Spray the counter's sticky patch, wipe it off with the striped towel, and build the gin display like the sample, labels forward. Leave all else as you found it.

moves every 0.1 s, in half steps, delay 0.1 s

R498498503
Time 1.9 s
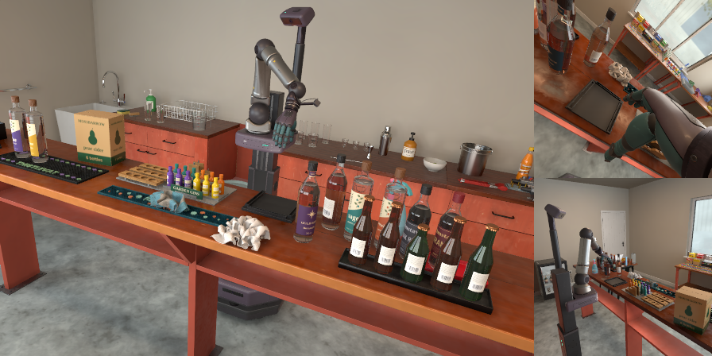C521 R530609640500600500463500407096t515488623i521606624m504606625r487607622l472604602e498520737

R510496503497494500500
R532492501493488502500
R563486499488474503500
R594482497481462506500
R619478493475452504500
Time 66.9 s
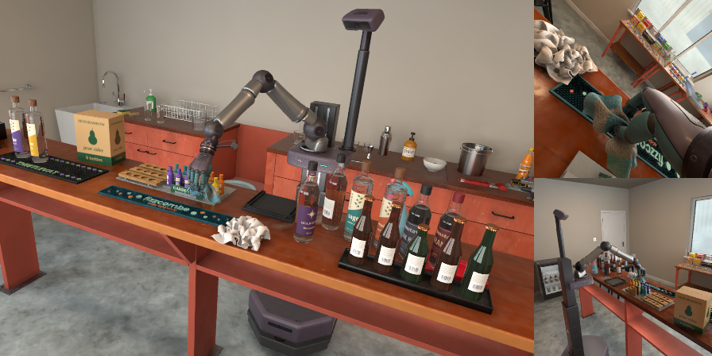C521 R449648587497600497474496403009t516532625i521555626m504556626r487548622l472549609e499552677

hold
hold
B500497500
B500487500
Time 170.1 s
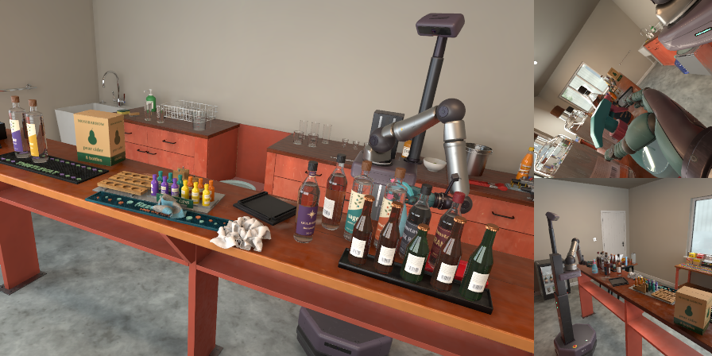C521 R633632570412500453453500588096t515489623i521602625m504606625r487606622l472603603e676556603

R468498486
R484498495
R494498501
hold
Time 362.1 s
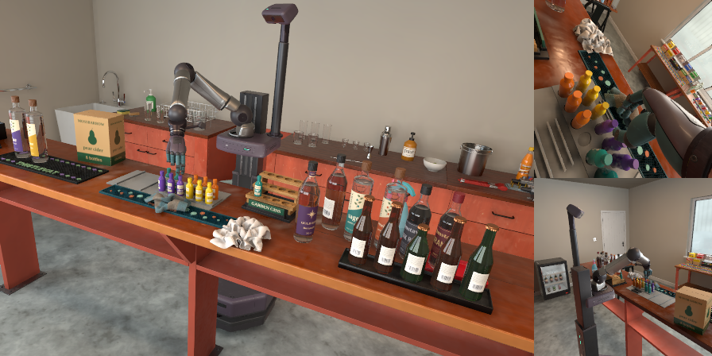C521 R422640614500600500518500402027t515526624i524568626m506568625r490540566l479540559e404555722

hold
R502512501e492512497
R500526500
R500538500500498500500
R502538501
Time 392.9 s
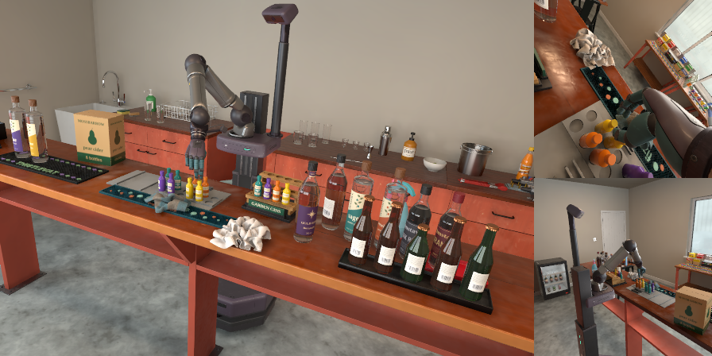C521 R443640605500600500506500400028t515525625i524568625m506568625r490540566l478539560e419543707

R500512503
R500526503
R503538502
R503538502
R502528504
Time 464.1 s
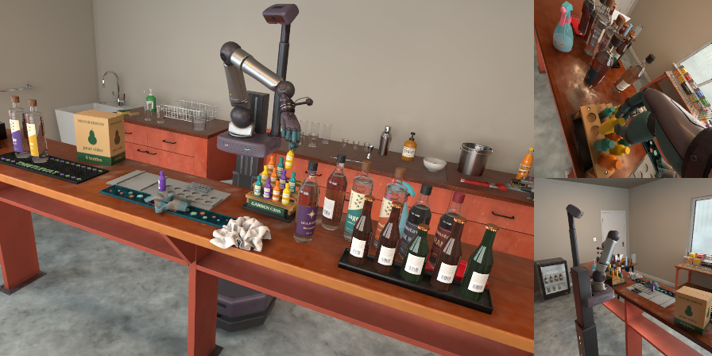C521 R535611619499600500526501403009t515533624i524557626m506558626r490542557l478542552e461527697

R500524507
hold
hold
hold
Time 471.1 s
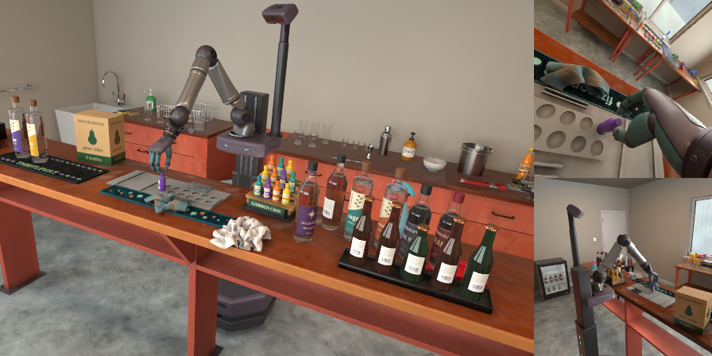C521 R401646623500600500444500417027t515525625i524568626m506568626r490540566l478539559e431533709

R503504502
hold
hold
hold
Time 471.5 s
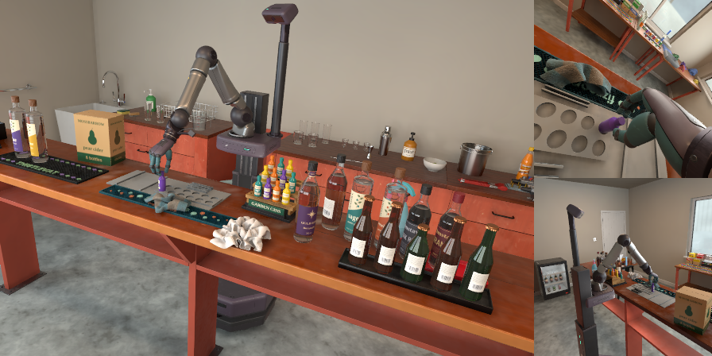C521 R401648623500600500444500417027t515525625i524568626m506568626r490540566l478539559e432533708

Rt500506500i500493500m500494500
hold
Rt500506500i500493500
Rt500505500i500493500m500494500
Rt500505500i500493500m500494500
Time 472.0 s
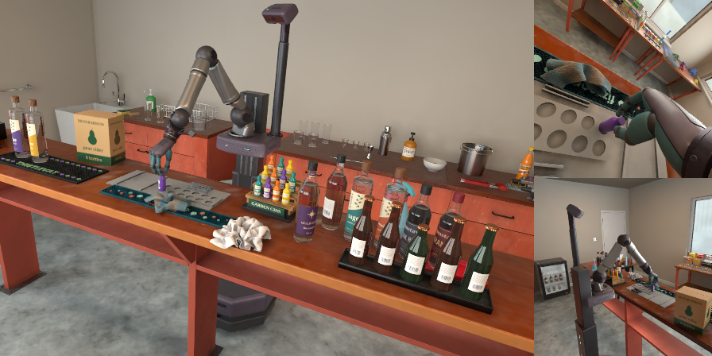C521 R401647623500600500444500417015t515531625i524560626m506562626r490540566l478539559e432533708

Rt500505500i500493500m500494500
Rt500502499i499497499m500499499
Rt501507497i499496498m500498498r500500499
Rt501510496i498496497m500497497r500500497l501500497
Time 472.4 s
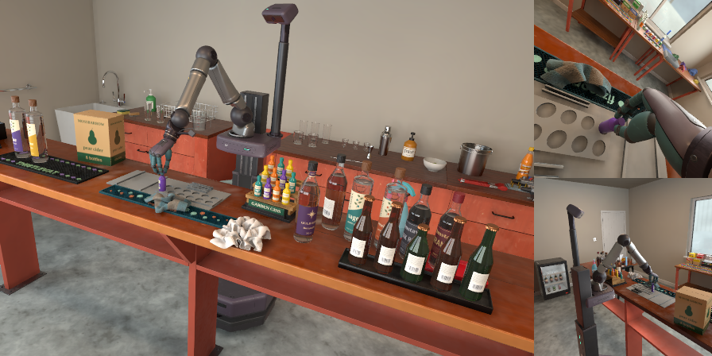C521 R401647623500600500444500417011t515532625i524556626m506559626r490540566l478539559e432533708

Rm500496498
R502488501t501509498i499495499r500500497
R506472499i499494499r500500497l501500498
R524454491497496500500l500500498
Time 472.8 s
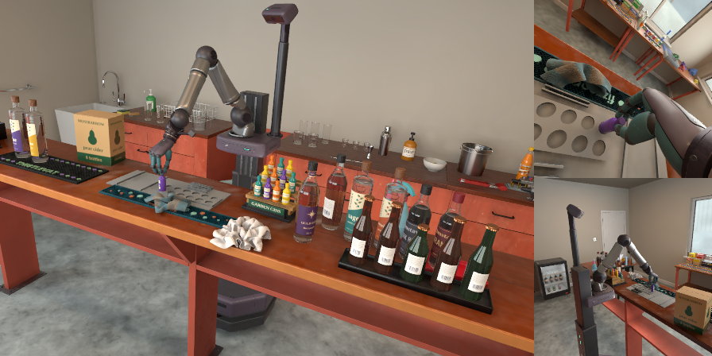C521 R401647623500600500444500417009t515534624i524557626m506559625r490540563l479539556e432533709

R551442481497490500500r500500497l500500498
R585436468500482500500r500500497l500500498e515484523
R613432461500476500500e520484520
R635432458500472500500r500501498l500501498e524484515
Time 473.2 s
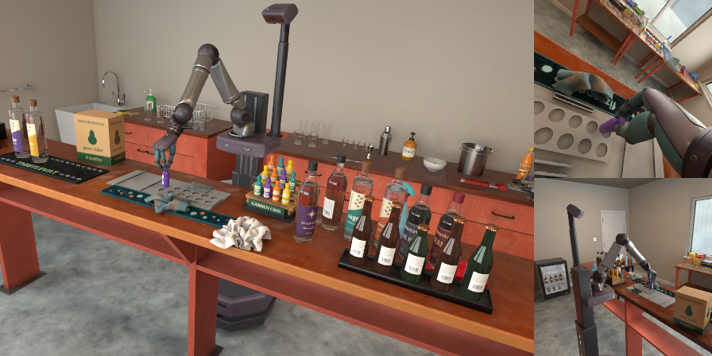C521 R410638619500600500449500414009t515533624i524556626m506559625r490540559l479539554e434530713

R647432459500470500500
R652434463500470500500
R654436467500470500500t502509498r499501499l500501499
R653438471500470500500e525488496
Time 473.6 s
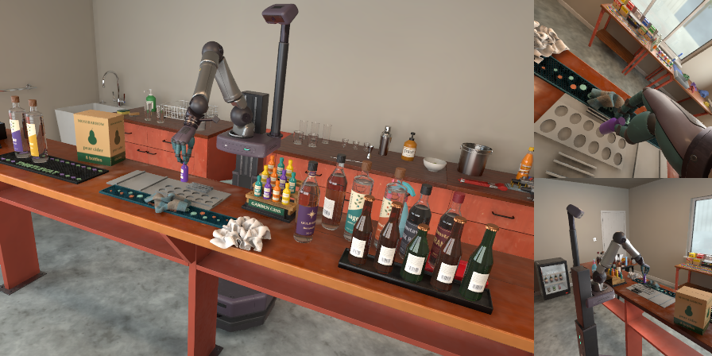C521 R433627612500600500464499407009t515533624i524556626m506559625r490541558l479540552e440527714

R652438475500470500500e521492495
R653438481501470498500
R653436484501470498500
R654436489501470498500
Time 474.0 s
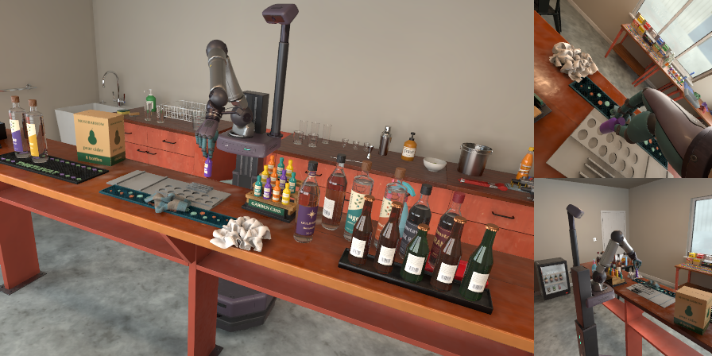C521 R458617608499600500480500402009t515533625i524556626m506559625r490542557l478541552e444526713

R655438495500468500500
R654438499498468499500e520500480
R654438504498468499500e518502476
R654438507498470499500e517504470
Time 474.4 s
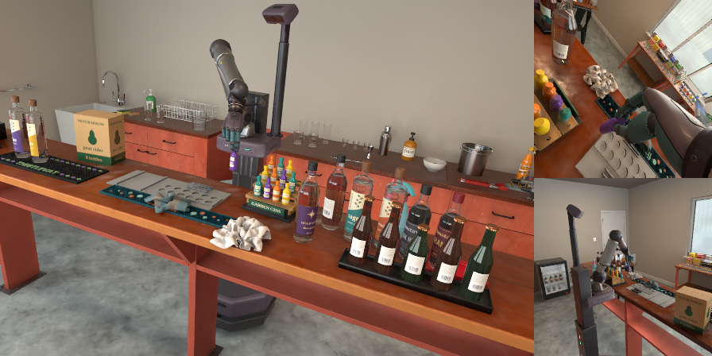C521 R484607606499600500498500400009t515534625i524556626m506559625r490542557l478541552e448525710

R653438511500470500500
R654438517500470500500
R655440522501470498500
R651446527501470498500
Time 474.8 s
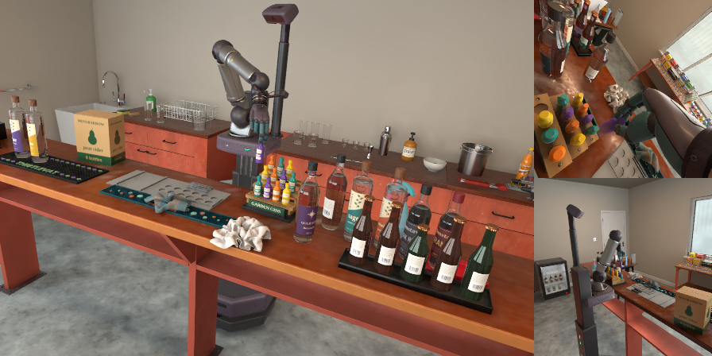C521 R509597607499600500515500401009t515534625i524556626m506559625r490542557l478541552e453526704

R645456529500472500500e533512452
R632488530498474499500
R616532528498478499500
R590578526500482500500
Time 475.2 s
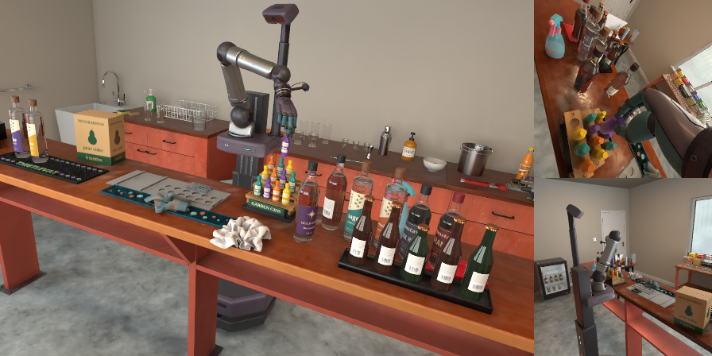C521 R533592612500600500531500405009t515534625i524556626m506559625r490542557l478541552e458528696

R563612522500486500500
R537618517e524522458
R516602512
R506570509
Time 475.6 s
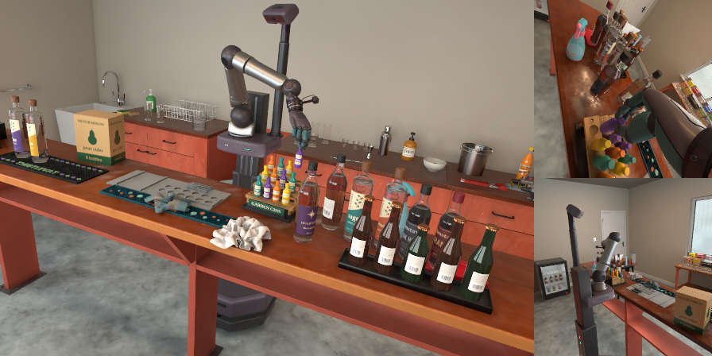C521 R544609614499600500538500407009t515534625i524556626m506559625r490542557l478541552e463531689

R501538506
hold
hold
hold
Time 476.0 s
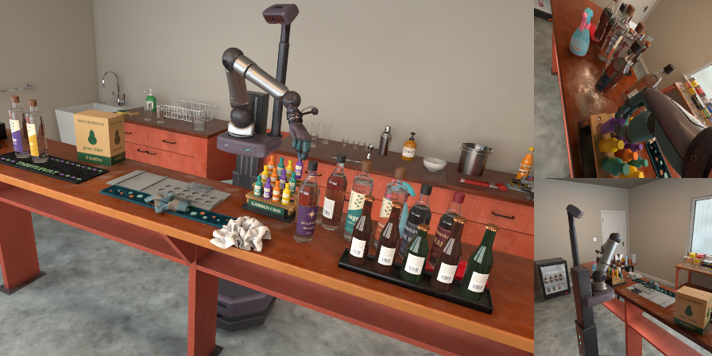C521 R544616615500600500538500407009t515534625i524556626m506559625r490542557l478541552e464532688

hold
hold
R498496503
hold
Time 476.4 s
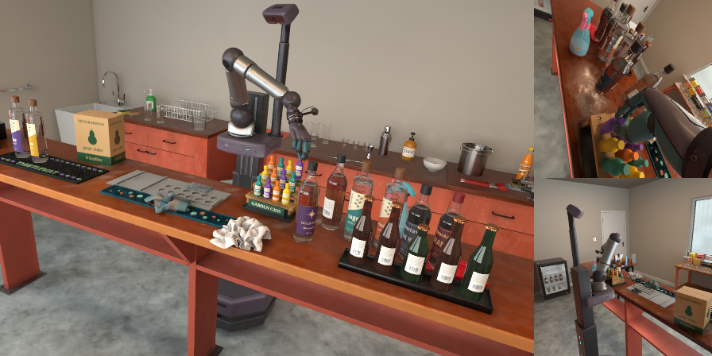C521 R544616615500600500538500407009t515534625i524556626m506559625r490542557l478541552e464532688

R496496502
hold
Rm500497499r500501499
hold
R499498504
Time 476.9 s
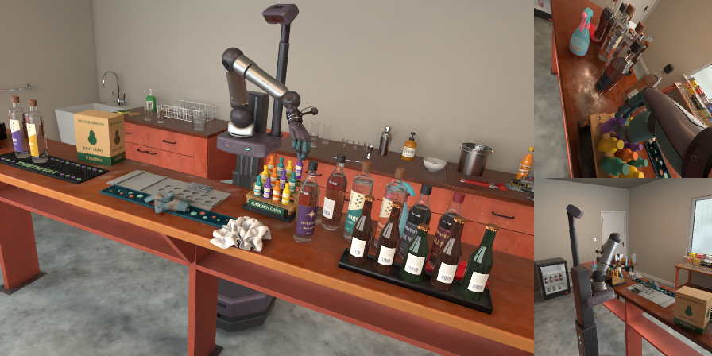C521 R544616615500600500538500407009t515534625i524557626m506559625r490542557l478541551e464532688

hold
R499500504
R499504504
R499508504
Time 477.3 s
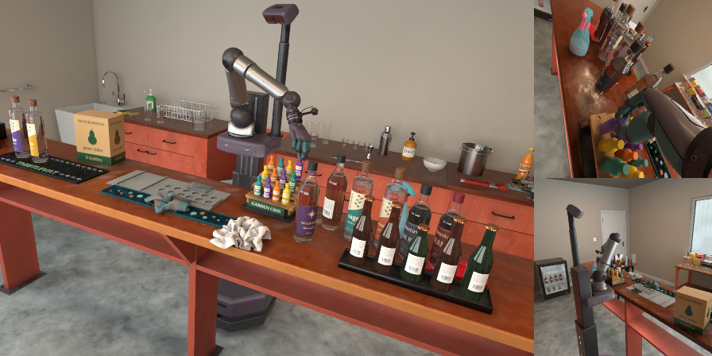C521 R544616615500600500538500407009t515534625i524557626m507559625r490542556l478541551e464532688

R499512504
R499512504
R499512504
R499512504
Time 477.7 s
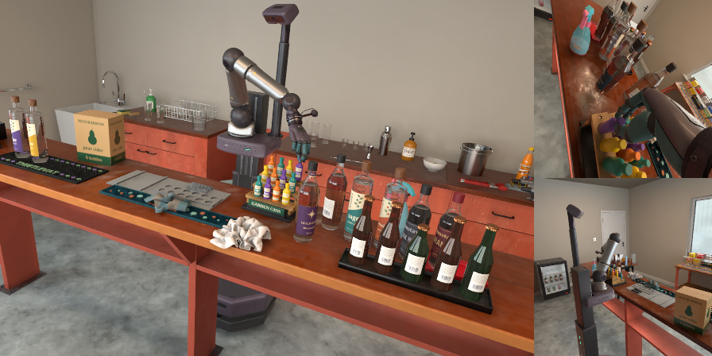C521 R544619615499600500538500407009t515534625i524557626m507559625r490542556l478541551e465532687

R499512504
R498512503
R498512503
R498512503
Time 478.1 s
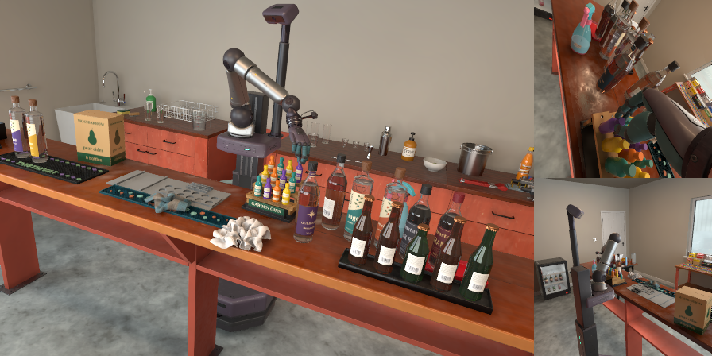C521 R544621615500600500538500407009t515534625i524557626m507559625r490542556l478541551e465532687

R499510504
hold
hold
hold
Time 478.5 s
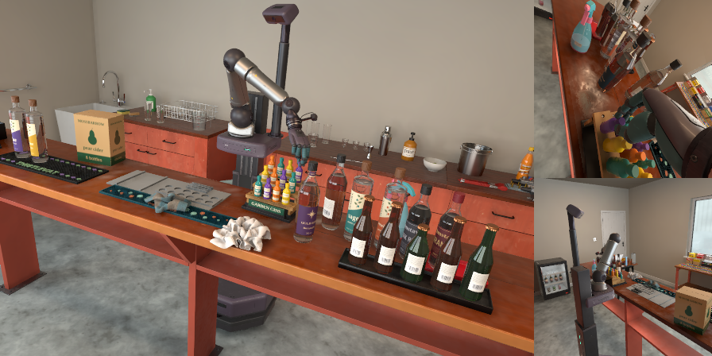C521 R544622615500600500538500407010t515533625i524557627m507560626r490542556l478541551e466533686

Rt501505499i499496499m500498500
Rt500501500i500499500m500499500
Rt500498500i500502500m500502500
Rt500496500i500504500m500504500
Rt500493499i501511499m500508499r500499501l500499501
Rt500492500i499512499m500510500r500499504l500499504
Rt500496500i499508499m500505500l500499503
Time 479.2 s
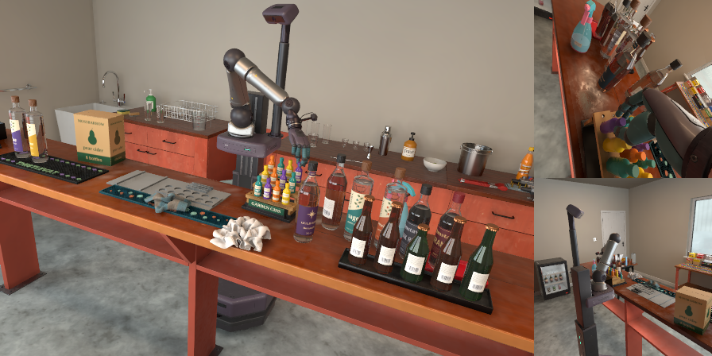C521 R544623615500600500538500407024t515527624i525566626m507567625r490541558l478540553e466533686

Rr500499507l501499506
Ri500499500
Rm500499500r500499505l501499504
R498492503r500500502
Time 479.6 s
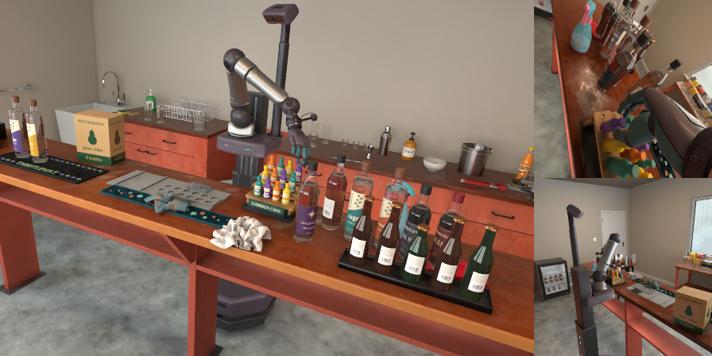C521 R544623615500600500538500407028t515525625i524568625m507568626r490540565l479539558e466533686

R494476501
R486462495503508500500
R466456482509520502500
R444460469515534503500e486504495
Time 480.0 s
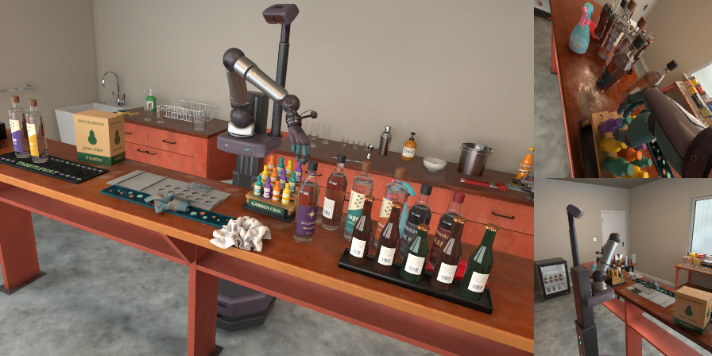C521 R542618614500600501534501406027t515525625i524568626m507568626r490540566l479539559e464532688

R418472452521548505500
R403488443526558505500
R392504438530564503500
R389516435532564501500
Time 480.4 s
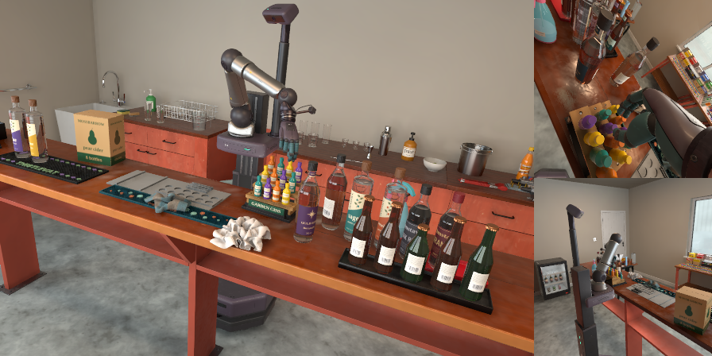C521 R528615606500599515505515401027t515525625i524568626m507568626r490540566l479539559e463534685

R387522434531566498500
R386524436531564495500e485550447
R385526438529566491500e480554446
R383528439528566489500e476560445
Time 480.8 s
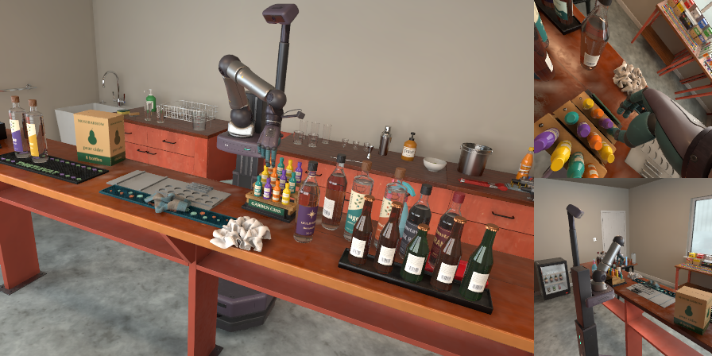C521 R510619595511594531470533410027t515525625i524568626m507568626r490540566l479539559e460541677

R382528438527566487500e477564446
R385528440525564486500e476568448
R388528443522562484500
R401526449519556484500
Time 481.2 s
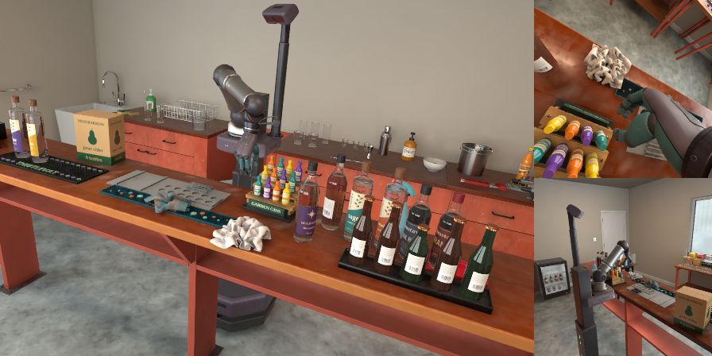C521 R492624585531588537444548433027t515525625i524568626m507568626r490540566l479539559e456552668

R420520461515544486500
R442514475510532490500
R467508488505518494500
hold
